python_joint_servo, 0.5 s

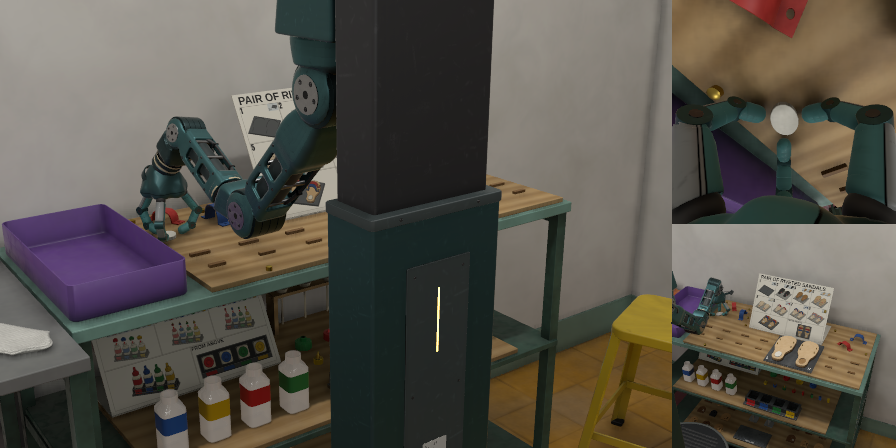R joints -4 37 84 13 -83 162, 618 62 15, 0 0 -100, -91 -41 0, 46, tips 0 -31 136, 27 15 136, -27 16 136. Torso joints 540. Base. Camera -1035 764 636, 78 -54 -32, -57 -82 -1
arm.servo_j([-0.070, 0.643, 1.464, 0.225, -1.446, 2.832])
arm.gripper.move(0.046)
arm.move_thumb(0.000, -0.031, 0.136)
arm.move_index(0.027, 0.015, 0.136)
arm.move_middle(-0.027, 0.016, 0.136)
torso.move(0.540)
base.move(0.000, 0.000, 0.000)

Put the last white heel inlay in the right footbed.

arm.servo_j([-0.070, 0.640, 1.462, 0.225, -1.440, 2.831])
arm.gripper.move(0.034)
arm.move_thumb(0.000, -0.024, 0.136)
arm.move_index(0.020, 0.011, 0.136)
arm.move_middle(-0.020, 0.012, 0.136)
